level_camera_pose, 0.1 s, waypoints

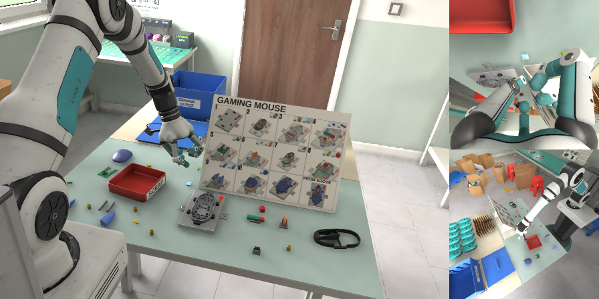R -80 577 905, 32 94 -14, 93 -28 25, 20, tips 0 0 147, 25 -8 108, 16 22 109, -16 22 109, -26 -9 108. Base. Camera 659, 3 50 87, 100 -7 0
R480644476532594486593472525020t500500500i500500500m500500500r500500500l500500500 B500500500

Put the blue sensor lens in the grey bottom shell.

R479650478533593482594469516019i500500501m501500500l500500501
